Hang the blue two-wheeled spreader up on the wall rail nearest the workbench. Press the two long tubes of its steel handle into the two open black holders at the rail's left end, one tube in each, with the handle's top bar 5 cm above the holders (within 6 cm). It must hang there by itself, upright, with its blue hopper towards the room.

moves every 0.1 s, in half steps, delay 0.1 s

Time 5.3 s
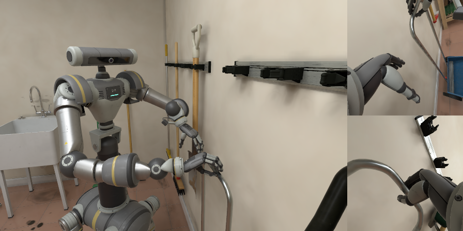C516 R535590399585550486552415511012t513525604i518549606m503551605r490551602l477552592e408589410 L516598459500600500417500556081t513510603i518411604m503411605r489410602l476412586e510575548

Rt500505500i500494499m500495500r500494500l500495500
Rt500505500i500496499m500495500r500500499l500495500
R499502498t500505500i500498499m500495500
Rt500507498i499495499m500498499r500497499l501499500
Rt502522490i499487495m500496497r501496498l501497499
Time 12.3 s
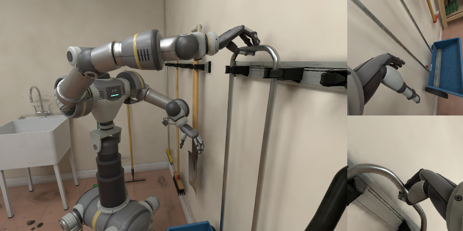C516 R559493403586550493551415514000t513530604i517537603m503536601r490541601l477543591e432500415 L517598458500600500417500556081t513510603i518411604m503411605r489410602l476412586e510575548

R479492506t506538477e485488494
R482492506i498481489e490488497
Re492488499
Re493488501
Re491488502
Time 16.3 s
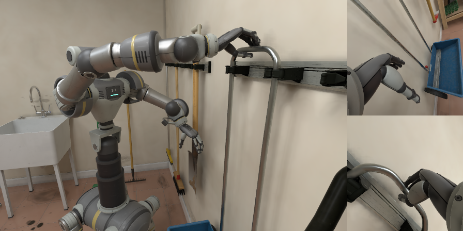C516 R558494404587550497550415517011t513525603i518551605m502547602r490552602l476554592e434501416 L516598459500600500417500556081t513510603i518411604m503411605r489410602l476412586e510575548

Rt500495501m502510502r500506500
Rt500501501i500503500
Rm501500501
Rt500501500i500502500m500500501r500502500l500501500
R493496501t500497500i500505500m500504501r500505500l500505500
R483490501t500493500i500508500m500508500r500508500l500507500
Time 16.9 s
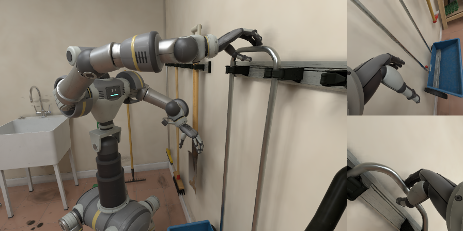C516 R558495404586550497550415517030t513518605i518560605m503561605r489561602l477562592e433501415 L516598459500600500417500556081t513510603i518411604m503411605r489410602l476412586e510575548

R469482499t500490500i500510500m500510500r500510500l501508500
R456478499t500488500i500511500m500511500r500511500l500510499
R442476497t500488500i500511500m500511500r500511500l500510498
R431476496i500508500r500508500l500508498
R424476494
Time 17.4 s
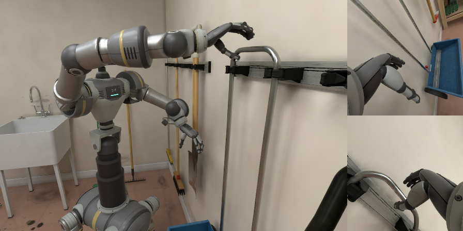C516 R549490404586550497550415517057t513505605i518574605m503574606r489574602l477575591e423497409 L516598459500600500417500556081t513510603i518411604m503411605r489410602l476412586e510575548

R423480492
R430486492
R441490493
R457494493
R468496495
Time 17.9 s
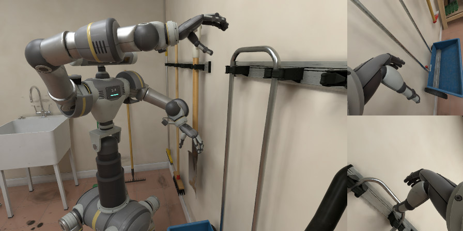C516 R528485401587550497550415517066t513500605i518578605m503578605r489579602l477580590e401494401 L516598459500600500417500556081t513510603i518411604m503411605r489410602l476412586e510575548

R480498498
hold
hold
hold
hold
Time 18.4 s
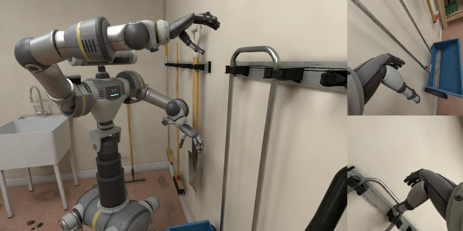C516 R525485401586550497550415517066t513500605i518578605m503578605r489579602l477580590e399494400 L516598459500600500417500556081t513510603i518411604m503411605r489410602l476412586e510575548

hold
hold
hold
hold
hold
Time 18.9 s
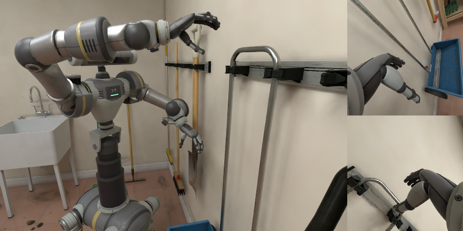C516 R525485401586550497550415517066t513500605i518578605m503578605r489579602l477580590e399493401 L516598459500600500417500556081t513510603i518411604m503411605r489410602l476412586e510575548

hold
hold
hold
hold
hold
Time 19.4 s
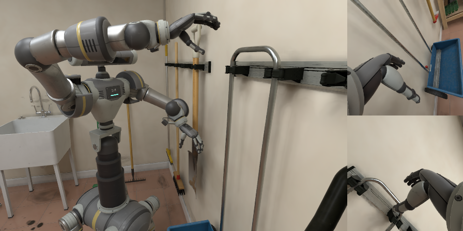C516 R525485401586550497550415517066t513500605i518578605m503578605r489579602l477580590e399493401 L516598459500600500417500556081t513510603i518411604m503411605r489410602l476412586e510575548

done
